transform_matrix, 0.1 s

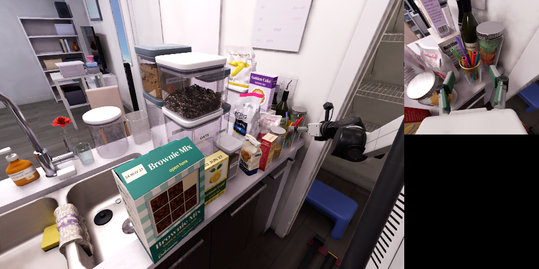R 679 -424 140, 88 -4 -46, -4 -100 0, 83. Base. Head -12 32. Camera 67 182 556, 83 -18 -53, -21 -98 0
matrix: 0.464 -0.044 0.885 0.679 -0.017 -0.999 -0.041 -0.424 0.886 0.004 -0.464 0.140; gripper: 0.083
base: 0.000 0.000 0.000
head: -0.209 0.559

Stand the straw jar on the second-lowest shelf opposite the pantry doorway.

matrix: 0.453 -0.088 0.887 0.702 -0.034 -0.996 -0.082 -0.422 0.891 0.007 -0.454 0.114
